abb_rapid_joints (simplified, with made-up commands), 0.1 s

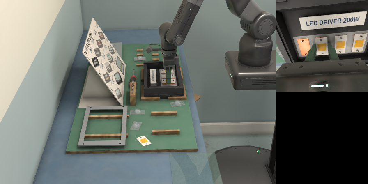R joints -19 46 107 0 27 19, 456 68 55, 1 0 -100, 0 -100 0, 33. Torso joints 526. Base. Camera 557 1758 932, 2 -87 -49, -100 -1 -3
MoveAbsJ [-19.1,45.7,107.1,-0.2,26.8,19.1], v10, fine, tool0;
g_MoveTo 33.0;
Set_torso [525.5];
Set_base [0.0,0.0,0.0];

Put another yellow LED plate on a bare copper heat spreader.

MoveAbsJ [-19.1,46.5,107.1,-0.1,25.9,19.1], v40, fine, tool0;
g_MoveTo 28.1;
Set_base [0.0,0.2,0.0];
